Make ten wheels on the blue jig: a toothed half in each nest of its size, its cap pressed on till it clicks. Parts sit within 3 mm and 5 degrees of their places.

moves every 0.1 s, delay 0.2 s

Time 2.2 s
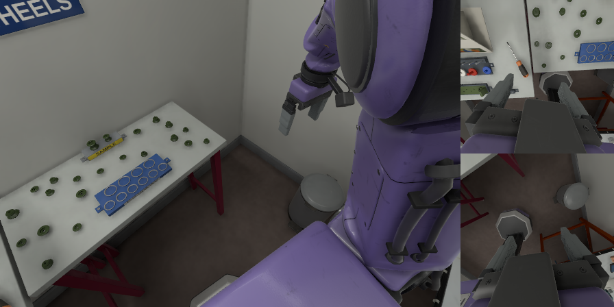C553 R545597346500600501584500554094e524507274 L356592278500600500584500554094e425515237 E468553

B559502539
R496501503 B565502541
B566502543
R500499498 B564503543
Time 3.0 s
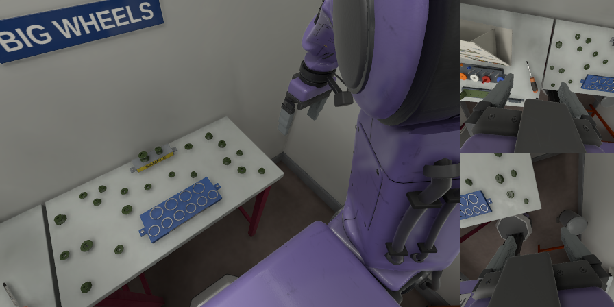C553 R545597346500600500584500554094e526507272 L357593277500600500584500554094e427515235 E468553

R504498496 L504497498
L504497497
hold
hold
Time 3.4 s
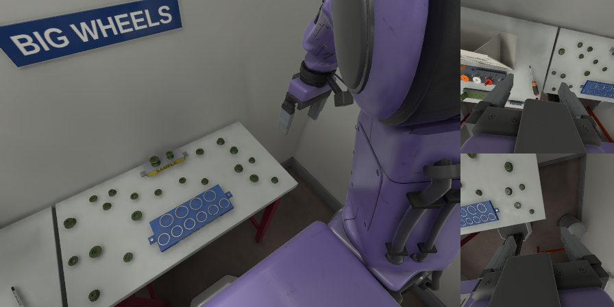C553 R545597346500600500584500554094e525507272 L357592277500600500584500554094e426515236 E468553

hold
hold
hold
R501500499
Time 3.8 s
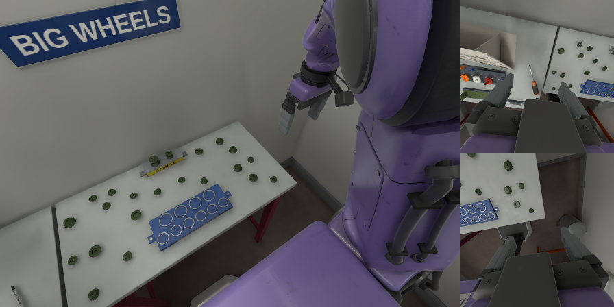C553 R545597346500600500584500554094e525507272 L357592277500600500584500554094e427515236 E468553

hold
hold
hold
hold
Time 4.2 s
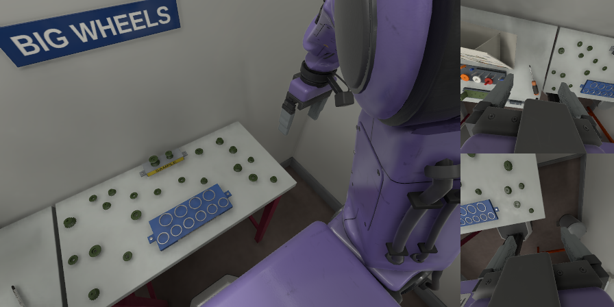C553 R545597346500600500584500554094e525507272 L357592277500600500584500554094e426515236 E468553

hold
B500500500 E509501
E532505
E563510
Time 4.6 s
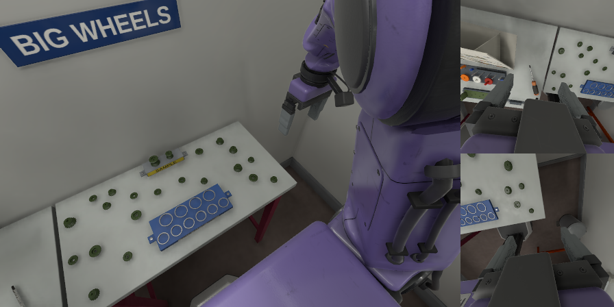C553 R546597346500600500584500554094e525507272 L357592278500600500584500554094e426515236 E468553

E589514
E596515
E579512
hold
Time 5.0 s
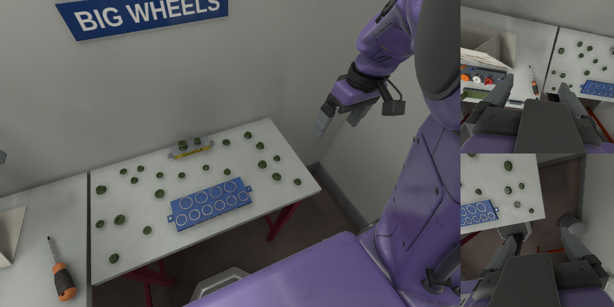C556 R577596329500600500596500527094e536506264 L376591317500600500596500527094e431514258 E484555

hold
hold
hold
hold
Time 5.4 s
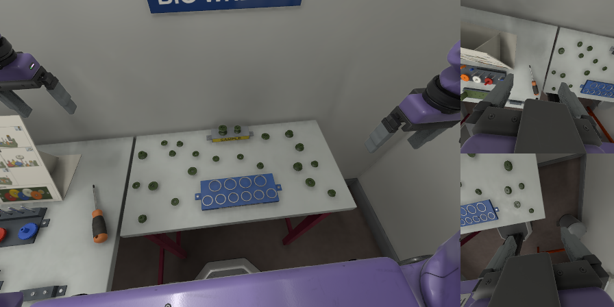C557 R592596315500600500599500511094e541506258 L392591337500600500599500511094e437513269 E494557

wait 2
R498513499
R495527499
R492545498
R491557497500500500460
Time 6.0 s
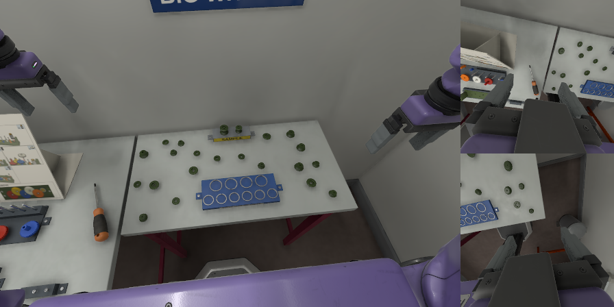C557 R592600315500600500599500511094e542506260 L393591338500600500599500511094e437513270 E494557

R490564497500500500460e510508531
R490567497500500500460e514510536
R490568497500500500472e518513540
R491568497e524515542
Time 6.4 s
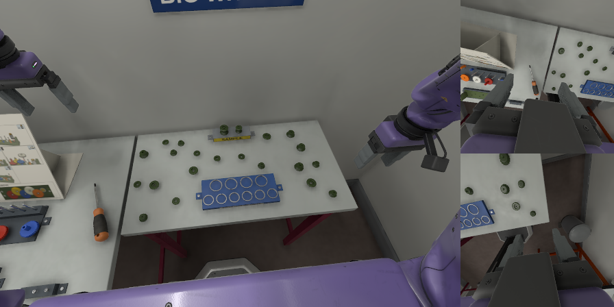C557 R589618314500600500599500511053e545508269 L393591338500600500599500511094e437513270 E494557

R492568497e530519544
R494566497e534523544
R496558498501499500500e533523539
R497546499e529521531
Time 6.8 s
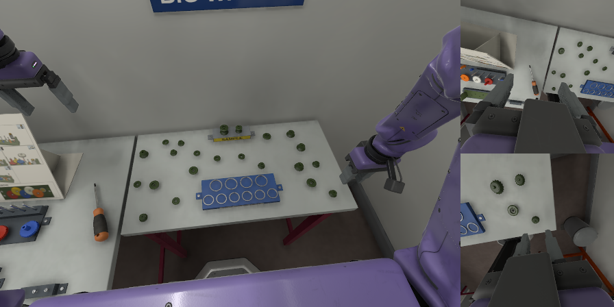C557 R586639314500600499599500511034e553514283 L393591338500600500599500511094e437513270 E494557

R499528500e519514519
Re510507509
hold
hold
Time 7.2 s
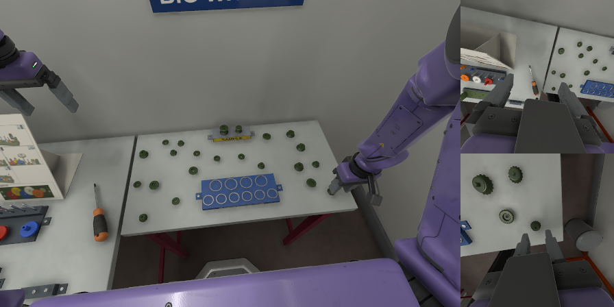C557 R585652313500600500599500512034e560520291 L393591338500600500599500511094e437513269 E494557

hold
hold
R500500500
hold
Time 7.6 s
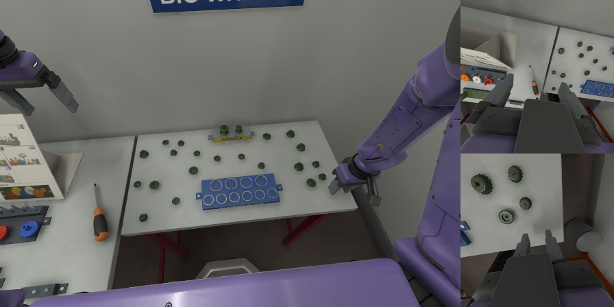C557 R586652313500600500599500512034e561520291 L393591338500600500599500511094e437513270 E494557

R498498505
R495495514
R492494529
R489496543
R487501547
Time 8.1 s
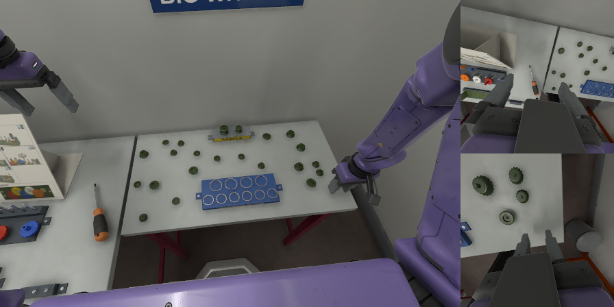C557 R585651316500600500599500512034e558520291 L393591338500600500599500511094e437513270 E494557

R488507542
R491509529
R496507516
hold
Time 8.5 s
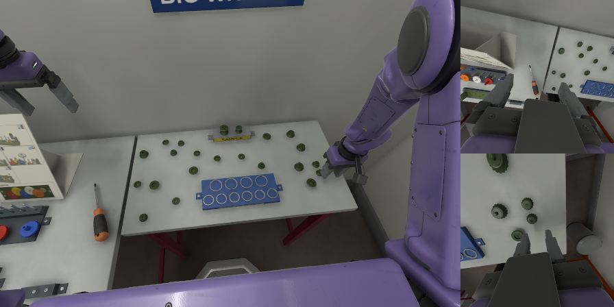C557 R581651329500600500599500512034e552526296 L393591338500600500599500511094e437513270 E494557

hold
hold
hold
R498509502
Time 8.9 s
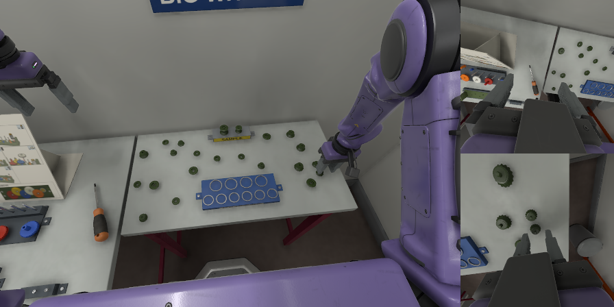C557 R580653332500600500599500512034e552527297 L393591338500600500599500511094e437513270 E494557

R496518503
R496521503
R497517502
hold
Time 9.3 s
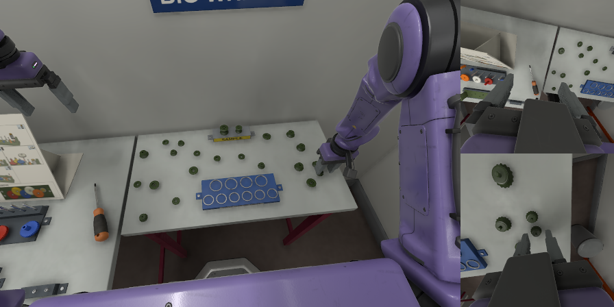C557 R579657333500600500599500512034e553529299 L393591338500600500599500511094e437513270 E494557

hold
R500501499
R500500500500500499467
hold
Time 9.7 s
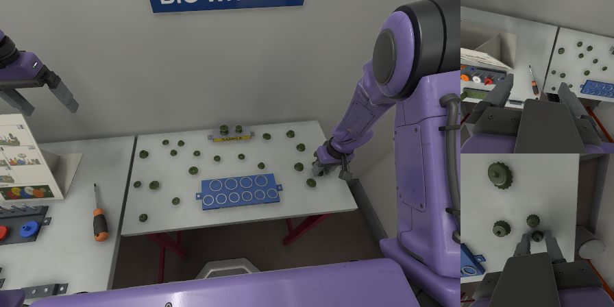C557 R579659333500600500599500512034e554531300 L393591338500600500599500511094e437513270 E494557

R500500500
hold
hold
hold
